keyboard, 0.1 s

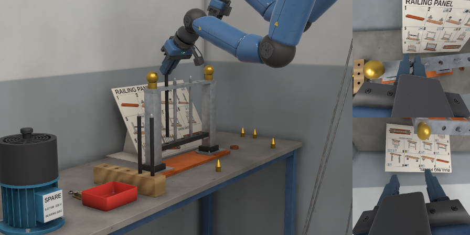R 127 11 2026, -35 92 15, -39 0 -92, 56. L -35 135 1761, -43 71 55, 79 -1 62, 11. Base. Camera 483, 0 17 99, 100 1 0

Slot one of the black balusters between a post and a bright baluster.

L> f8 x11
